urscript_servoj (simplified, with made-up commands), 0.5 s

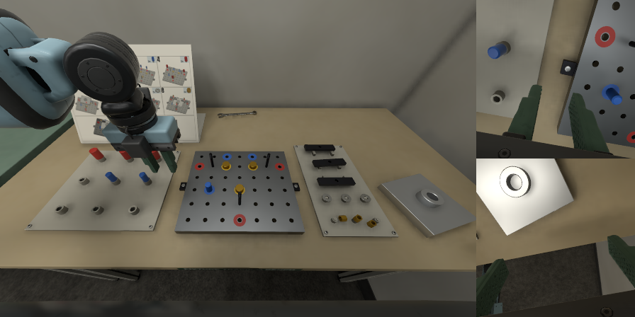R joints 69 116 -31 116 113 -90 11, 322 -522 136, 0 1 -100, 0 -100 -1, 110. L joints 144 43 -100 116 107 -87 71, 446 171 99, 0 -1 -100, -1 -100 1, 32. Torso joints 341. Base. Head 0 48. Camera 215 0 384, 67 0 -74, 0 -100 0
right: servoj([1.2088, 2.0206, -0.5385, 2.0320, 1.9672, -1.5625, 0.1998])
right: rq_move(0)
left: servoj([2.5094, 0.7449, -1.7489, 2.0265, 1.8670, -1.5181, 1.2443])
left: rq_move(182)
set_torso([0.341])
set_base([0.000, 0.000, 0.0000])
set_head([-0.0016, 0.8378])

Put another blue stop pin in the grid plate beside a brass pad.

right: servoj([1.2085, 2.0210, -0.5371, 2.0319, 1.9673, -1.5637, 0.1999])
left: servoj([2.5280, 1.0318, -1.7860, 1.9923, 1.8173, -1.6060, 0.9380])
set_base([0.000, 0.000, 0.0001])
set_head([-0.0046, 0.8374])
